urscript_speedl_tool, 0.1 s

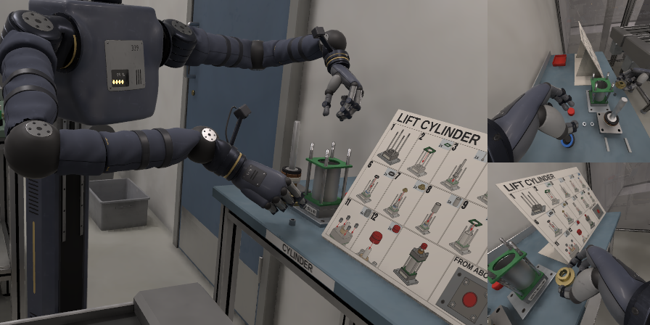R 132 362 1079, 58 61 53, 67 0 -74, 23, tips 15 20 124, 15 73 126, 6 45 63, -10 43 56, -22 41 51. L 248 222 1372, -34 87 -37, -73 0 68, 28, tips 15 -25 124, 24 -68 125, 6 -68 125, -10 -40 66, -21 -39 59. Base. Camera 427, 2 26 97, 100 -9 0

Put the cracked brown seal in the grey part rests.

speedl(in_tool([0.000, 0.000, 0.000, 0.00, 0.00, 0.00]), a=5) # right
rq_move(233) # right
set_thumb([0.016, 0.000, 0.002]) # right
set_index([0.000, 0.000, 0.000]) # right
set_middle([0.000, 0.000, 0.000]) # right
set_ring([0.000, 0.000, 0.000]) # right
set_little([0.000, 0.000, 0.000]) # right
speedl(in_tool([0.000, 0.000, 0.000, 0.00, 0.00, 0.00]), a=5) # left
rq_move(177) # left
set_thumb([-0.001, 0.006, 0.010]) # left
set_index([-0.010, -0.020, 0.010]) # left
set_middle([0.000, 0.000, 0.000]) # left
set_ring([0.000, 0.000, 0.000]) # left
set_little([0.000, 0.000, 0.000]) # left
set_base([0.000, 0.000, 0.00])
